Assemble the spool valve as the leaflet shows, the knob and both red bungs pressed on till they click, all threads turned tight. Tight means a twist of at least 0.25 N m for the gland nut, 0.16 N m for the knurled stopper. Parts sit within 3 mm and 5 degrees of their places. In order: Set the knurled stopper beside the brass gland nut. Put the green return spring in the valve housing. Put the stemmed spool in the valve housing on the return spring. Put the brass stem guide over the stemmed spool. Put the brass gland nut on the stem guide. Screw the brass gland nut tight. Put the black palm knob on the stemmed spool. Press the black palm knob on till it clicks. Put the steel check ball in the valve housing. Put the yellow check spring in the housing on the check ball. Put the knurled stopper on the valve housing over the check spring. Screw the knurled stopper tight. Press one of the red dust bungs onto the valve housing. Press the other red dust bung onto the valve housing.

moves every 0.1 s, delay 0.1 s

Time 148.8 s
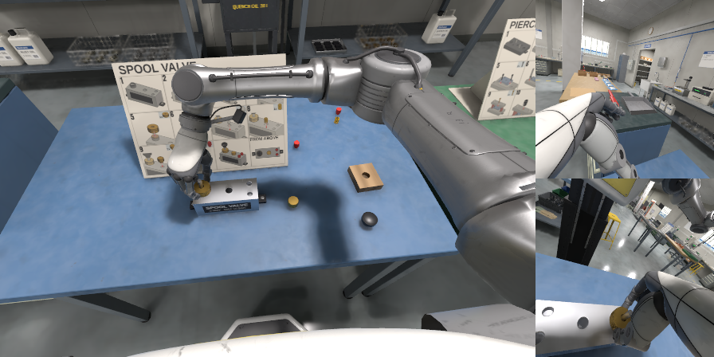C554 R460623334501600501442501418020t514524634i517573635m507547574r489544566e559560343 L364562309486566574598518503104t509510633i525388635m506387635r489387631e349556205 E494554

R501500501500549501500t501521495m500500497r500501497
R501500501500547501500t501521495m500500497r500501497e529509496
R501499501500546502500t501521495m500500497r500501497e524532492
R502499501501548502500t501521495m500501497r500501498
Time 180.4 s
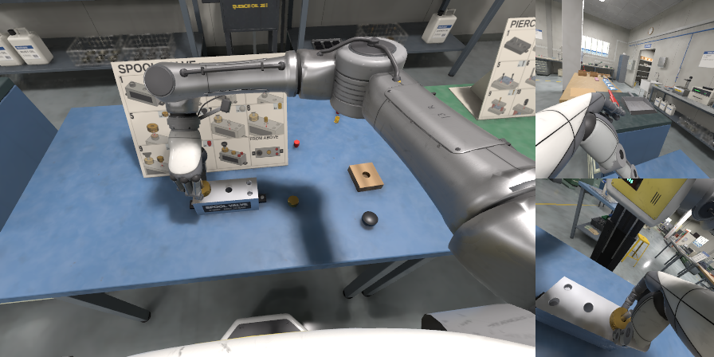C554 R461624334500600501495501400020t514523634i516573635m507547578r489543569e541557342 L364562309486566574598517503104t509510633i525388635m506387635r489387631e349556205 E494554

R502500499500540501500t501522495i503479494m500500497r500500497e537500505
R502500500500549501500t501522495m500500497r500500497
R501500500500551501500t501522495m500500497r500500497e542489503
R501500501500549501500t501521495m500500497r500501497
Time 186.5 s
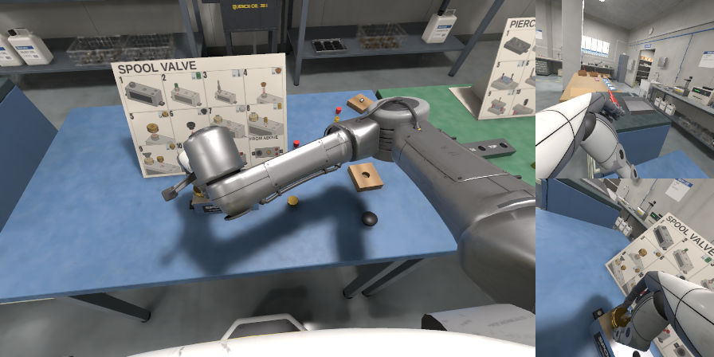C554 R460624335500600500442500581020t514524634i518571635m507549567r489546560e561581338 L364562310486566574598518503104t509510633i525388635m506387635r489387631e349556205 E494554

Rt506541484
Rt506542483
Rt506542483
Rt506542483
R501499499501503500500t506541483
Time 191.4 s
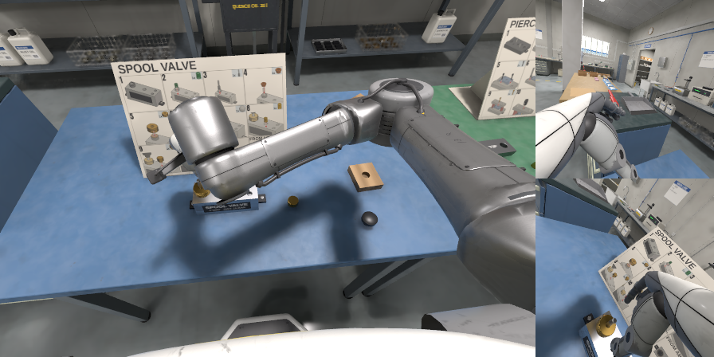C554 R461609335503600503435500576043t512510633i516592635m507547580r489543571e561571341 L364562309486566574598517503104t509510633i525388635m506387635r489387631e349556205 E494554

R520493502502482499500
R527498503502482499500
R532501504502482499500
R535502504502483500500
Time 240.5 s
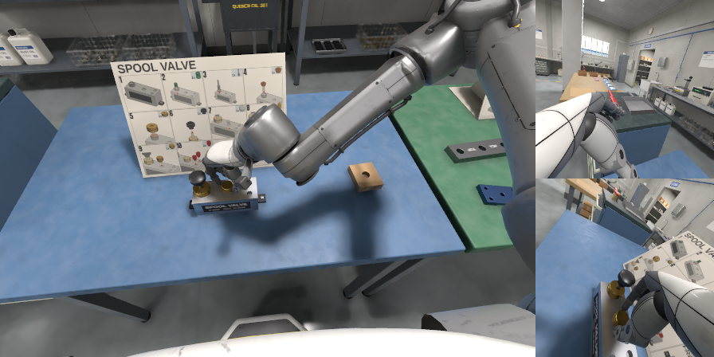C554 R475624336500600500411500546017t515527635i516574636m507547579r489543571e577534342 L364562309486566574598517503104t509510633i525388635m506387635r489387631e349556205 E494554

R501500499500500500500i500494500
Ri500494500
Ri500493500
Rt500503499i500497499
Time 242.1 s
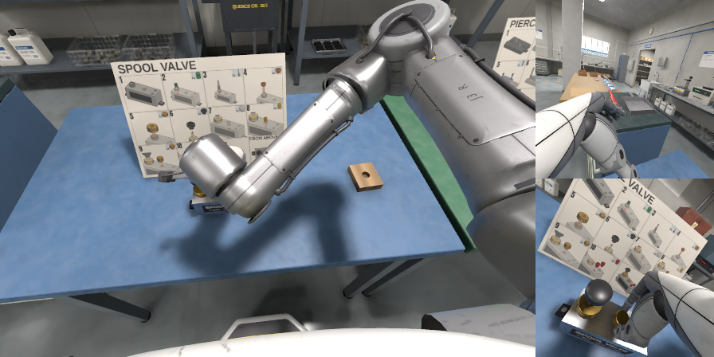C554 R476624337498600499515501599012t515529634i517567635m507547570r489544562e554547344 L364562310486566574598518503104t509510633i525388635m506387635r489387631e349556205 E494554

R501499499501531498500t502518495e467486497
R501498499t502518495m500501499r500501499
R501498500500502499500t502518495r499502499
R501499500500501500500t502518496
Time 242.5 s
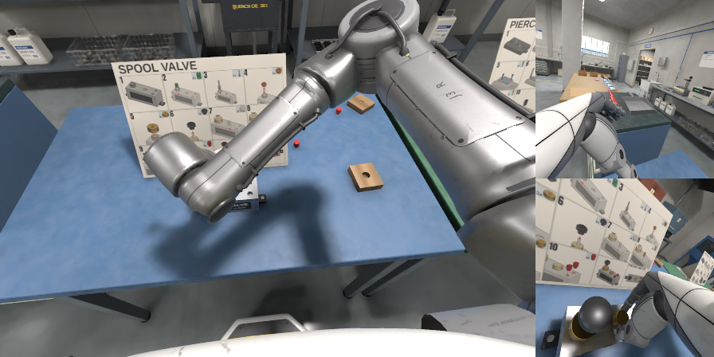C554 R476624337500600500550500586012t515529634i517567635m507548568r489546561e542545343 L364562310486566574598518503104t509510633i525388635m506387635r489387631e349556205 E494554

Rt502518496
Rt502514497i502488497
Rt501505499i501496499
R501499500500496500500t500500499i500501500
R501499500500477500500t500499500
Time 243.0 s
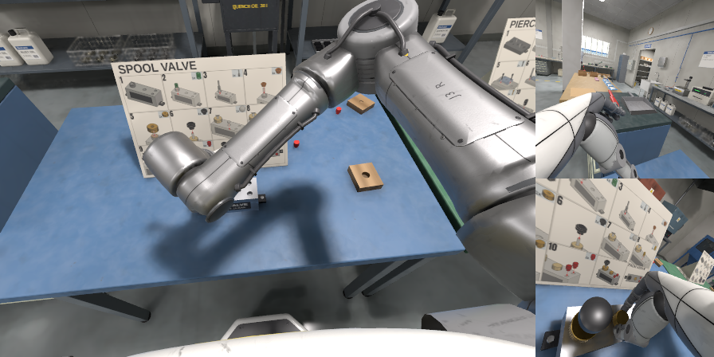C554 R476624337500600500550500587013t515528635i517568636m507548568r488547560e542545343 L364562310486566574598518503104t509510633i525388635m506387635r489387631e349556205 E494554

R500499500500457500500e526485503
R501499499500448501500t500499500i500501500
R501499498500447501500t500498500i500503500e544485502
R501499498500446501500e546486499
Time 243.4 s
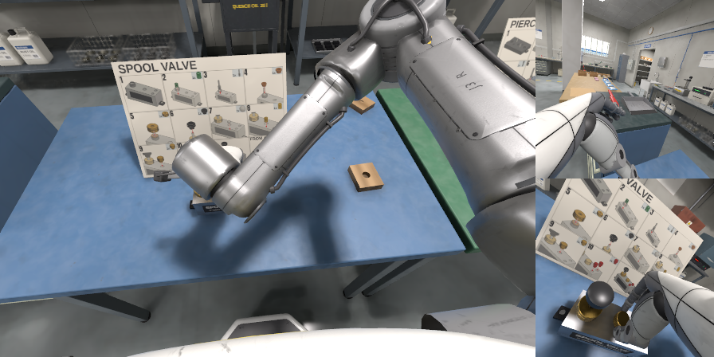C554 R476624337501600500490500599017t514526635i517569636m507548568r488547560e556538344 L364562310486566574598517503104t509510633i525388635m506387635r489387631e349556205 E494554

R501499498500445501500m500500501r500499501e548486497
R501499498499446501500t500501500i499503500m500499506r501498505
R501499498499450501500t501502500i500502500e532485494
R502498499499468502500t501503500m500497506r500499506
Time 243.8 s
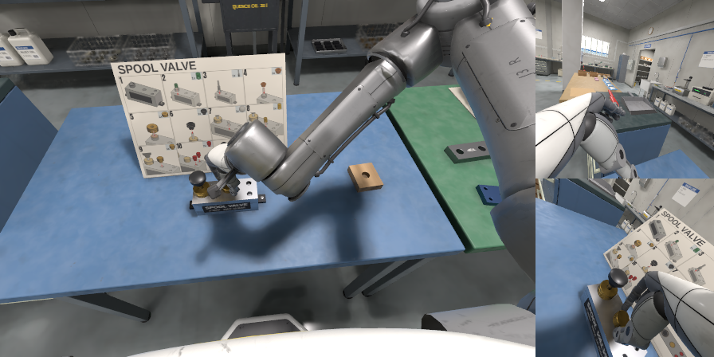C554 R475624336502600501421501561019t514525635i516573636m507547571r489545563e571531342 L364562309486566574598518503104t509510633i525388635m506387635r489387631e348557205 E494554

Rm500498504r500499506
Rm499499504r500499505
hold
Ri499497500m499502504r500499502
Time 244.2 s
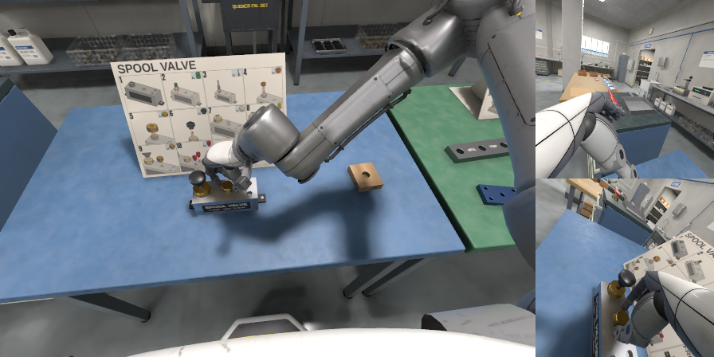C554 R475624336500600500411500545016t515527635i517574636m507545577r489544570e574530342 L364562309486566574598517503104t509510633i525388635m506387635r489387631e349556205 E494554

Ri500494500m500502503
Ri500494500
Ri500493500
R501500499500501500500t500502500i500497500
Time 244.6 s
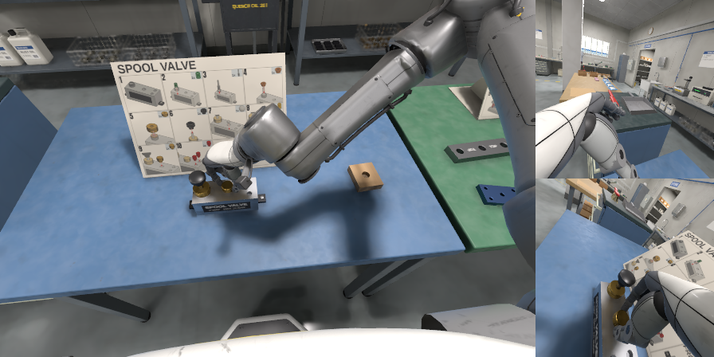C554 R475624336500600500411500546015t515527635i516569636m507547580r489543571e574530342 L364562309486566574598518503104t509510633i525388635m506387635r489387631e349556205 E494554

Rt501508499i501493498m500500499r500500499
Rt501514497i502488496m500500496r500500497
R501499499500501500500t502518495i503484494
R501499499500504500500t501517495m500500497r500500497
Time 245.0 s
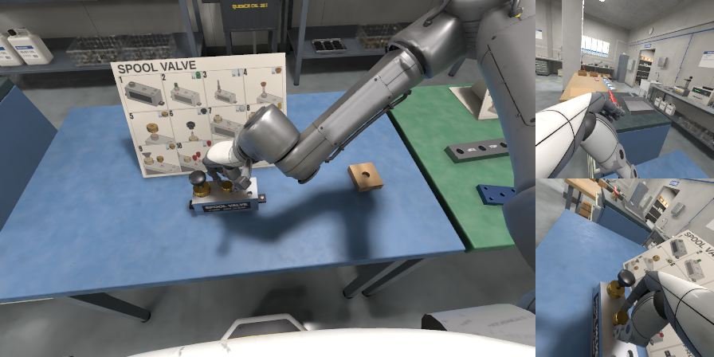C554 R475624336500600500411500547012t515529635i517567636m507547578r489543569e574531342 L364562309486566574598518503104t509510633i525388635m506387635r489387631e349556205 E494554

R501499499500522500500t502518495i503483494m500500497r500500497e490509503
R501499499500541500500t501518495m500500497r500500497e476514505
R501499499501551500500t502518496m500500497r500500497
R501499499501554500500t502518496m500500497r500501497e453515504
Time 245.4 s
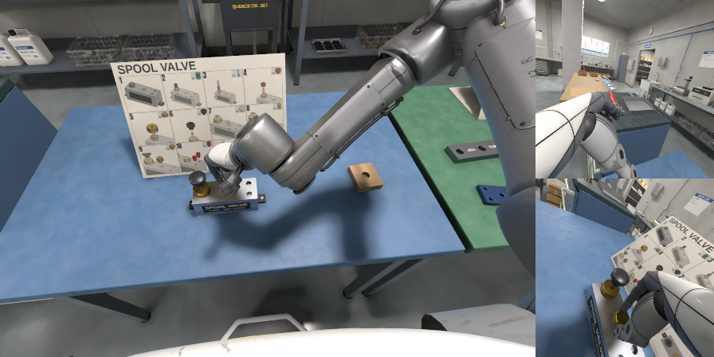C554 R475624336500600499438501579012t515529634i518567636m507547574r489543566e566536343 L364562309486566574598518503104t509510633i525388635m506387635r489387631e348557205 E494554

R501499499501554499500t502518495m500500497r500501497
R501499499501554499500t502518495m500500497r500501497e450515499
R502499499501555499500t502518495m500500497r500501498
R502499499500550498500t502518495m500500497e460510495 Le500499501
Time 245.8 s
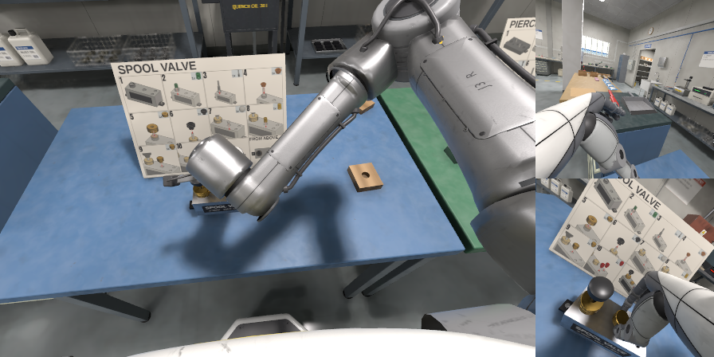C554 R476624337499600499516501599012t515529634i518567635m507548571r489544562e547544344 L364562309486566574598518503104t509510633i525388635m506387635r489387631e349556205 E494554

R501499499500531498500t502518495m500501498r500502499
R500499499501511499500t502518495
Rt502518495m500501499
hold
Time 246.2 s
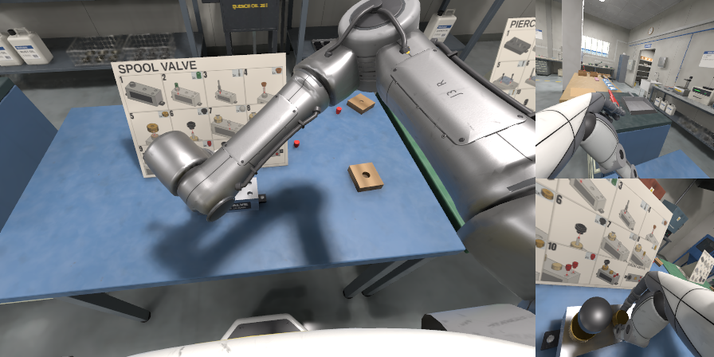C554 R476624337500600500552500586012t515529634i518567635m507548568r489546561e541544343 L364562310486566574598518503104t509510633i525388635m506387635r489387631e349556205 E494554

hold
hold
Rt501509498i501492498
R501499500500496500500t500499500i500499500
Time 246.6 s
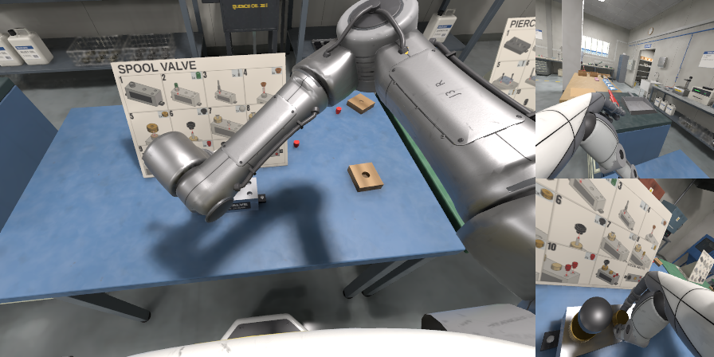C554 R476624337500600500551500586013t515529634i518567635m507549567r489546561e541544343 L364562310486566574598518503104t509510633i525388635m506387635r489387631e349556205 E494554

R500499500500477500500i500501500e512490502
R500499500500458500500
R501499499500449501500t500500499i500501500e537483503
R501499499500446501500t500499500i500501500
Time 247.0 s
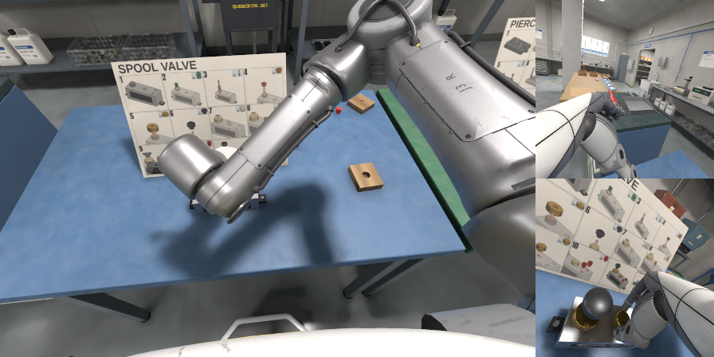C554 R476624337501600500511500599016t515527635i517569636m507549567r489546561e551538344 L364562310486566574598517503104t509510633i525388635m506387635r489387631e349556205 E494554

R501499498500445501500t500497500i500503500e548485500
R501499498500446501500
R501499498499446501500m500500501e543486495
R501499498499449501500t500502500i499503500m500499506r500498505
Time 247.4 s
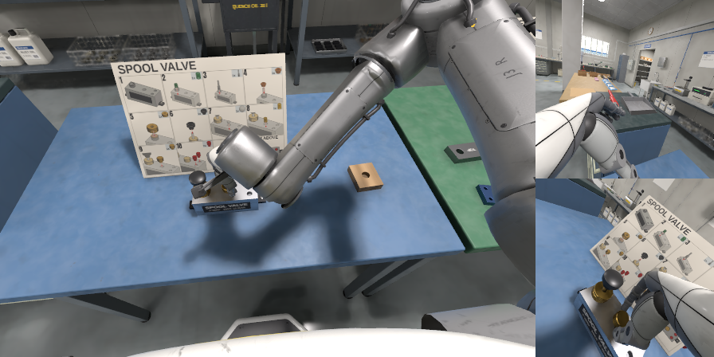C554 R475624336502600501435500576020t514524634i517571636m507549567r489546561e568532343 L364562309486566574598518503104t509510633i525388635m506387635r489387631e349556205 E494554

R502498499499468502500t500503500r500499506
R502498500499489502500m500500506r500499506
Rt500502500m500501504r500499506
R501499499m500501504
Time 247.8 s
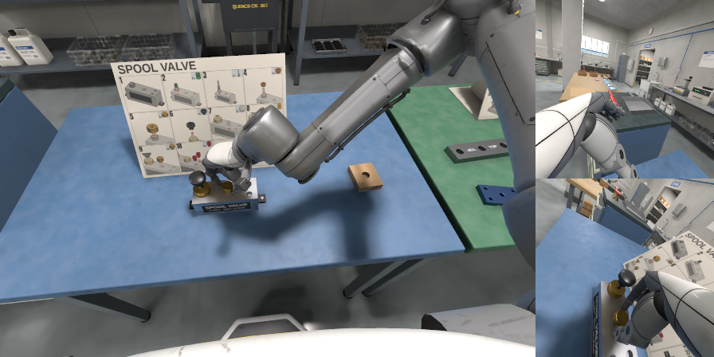C554 R475624336500600501411500545018t515526634i517574636m507548574r489545567e573530342 L364562309486566574598518503104t509510633i525388635m506387635r489387631e349556205 E494554

Rt501503500i500497500m500499506r500499504
Rt501506500i500494500
Rt500501500i500494500
R501499499500501500500i500493500
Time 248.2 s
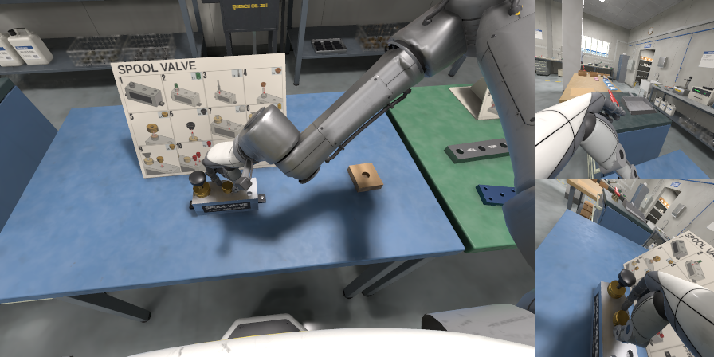C554 R475624336500600500411500545015t515528635i517572636m507547580r489544571e574530342 L364562309486566574598518503104t509510633i525388635m506387635r489387631e349556205 E494554

Rt501503499i500497499
Rt501510498i501492498m500500499r500500499
R501500499t502516496i502487496m500500496r500500497
R501499499500501500500t502519495i503484495
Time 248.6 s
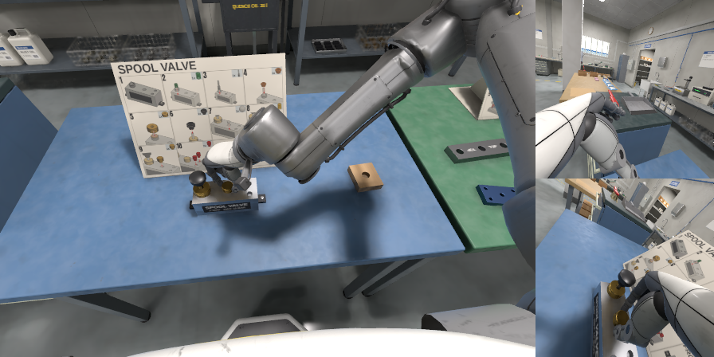C554 R475624336500600500411500546013t515528634i517568636m507547580r489544571e574530342 L364562309486566574598517503104t509510633i525388635m506387635r489387631e349556205 E494554

R501499499500505500500t502519495m500500496r500500497
R501500499500522500500t501518495m500500497r500500497e490508503
R501499500500541500500t502518495m500500497r500500497
R501499500500551500500t501518495i501484494m500500497r500500497e463516505
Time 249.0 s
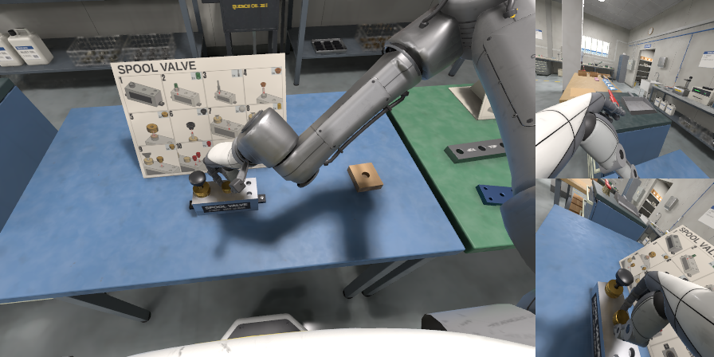C554 R475624336500600500419500559011t515530634i518568636m507547576r489544568e572531342 L364562309486566574598518503104t509510633i525388635m506387635r489387631e348556205 E494554

R501500500501554500500t502518495m500500497r500501497e453513504
R501499500501554499500t502518496m500500497r500501497
R502499500501555499500t502518495m500500497r500501497e451516499
R502499499501555499500t502518495m500500497r500501497
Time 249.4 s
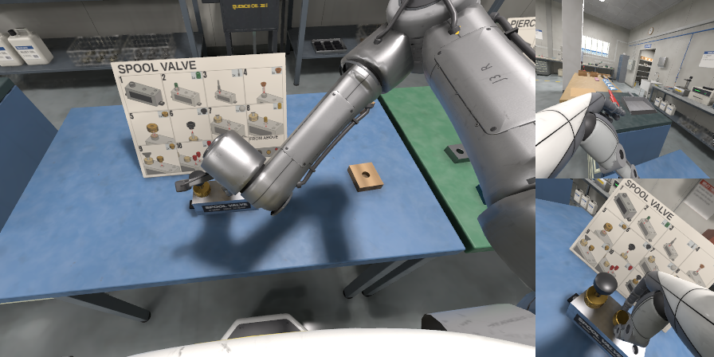C554 R476624337499600499485501599012t515529634i517567635m507547572r489545564e556538344 L364562310486566574598518503104t509510633i525388635m506387635r489387631e349556205 E494554

R502499499501551498500t502519495i502485495m500501497e461516496
R502499499501532498500t502518495r500501498
Rt502518495r500501499
Rt502518495
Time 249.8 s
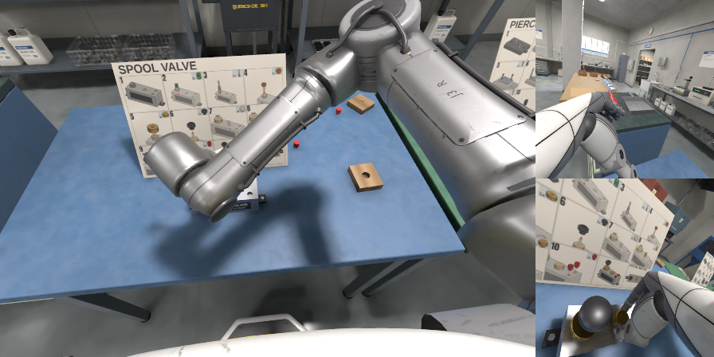C554 R477625337500600500552500585012t515529634i517567635m507548568r489546560e542545343 L364562310486566574598517503104t509510633i525388635m506387635r489387631e349556205 E494554

Rt502518495
R501499499t501514497i502489497
Rt500505499i500496499
R501499499500496500500t500499500i500500499
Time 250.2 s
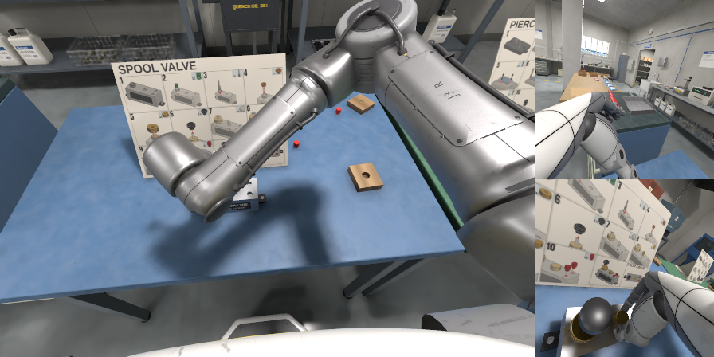C554 R476624337500600500552500585013t515529634i517568635m507548568r489546560e541545343 L364562309486566574598518503104t509510633i525388635m506387635r489387631e349556205 E494554

R501499500500477500500i500501500
R500499500500457500500t500499500e527485504
R501499499500448501500t500499500i500501500
R501499499500446501500t500498500i500502500e544484502
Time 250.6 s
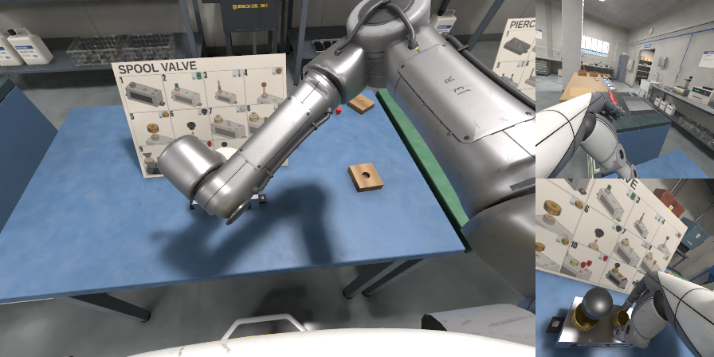C554 R476624337501600500511500599016t515527635i517569635m507548568r489546560e551540344 L364562309486566574598517503104t509510633i525388635m506387635r489387631e349556205 E494554

R501499498500445501500t500498500
R500499498499445501500e548487497
R500499498499445501500t500500499i500502500m500499503r500499502e543485495
R501498498499449502500t501502500i500502500m500499506r500499506e534483494
